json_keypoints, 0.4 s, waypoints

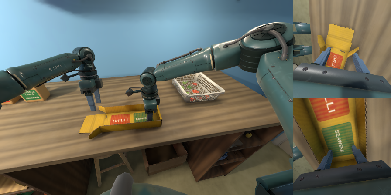R 473 -89 18, -1 1 -100, 100 -4 -1, 60. L 526 148 84, -26 0 -97, 97 -4 -26, 70. Base. Head -10 38. Camera 114 -15 416, 78 -14 -61, -18 -98 0
{"right": {"points": [473.6, -89.8, 138.4, 433.0, -87.1, 18.6, 512.9, -90.7, 18.2]}, "left": {"points": [556.2, 148.0, 199.8, 569.0, 146.5, 72.3, 482.0, 150.4, 95.3]}, "base": [0.0, 0.0, 0.000], "head": [-0.176, 0.662]}

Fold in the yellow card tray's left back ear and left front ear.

{"right": {"points": [473.6, -89.7, 134.4, 423.8, -86.6, 14.6, 522.1, -91.0, 14.1]}, "left": {"points": [569.1, 146.0, 196.5, 599.6, 143.4, 64.0, 476.1, 150.3, 97.2]}, "base": [0.1, 0.0, 0.000]}
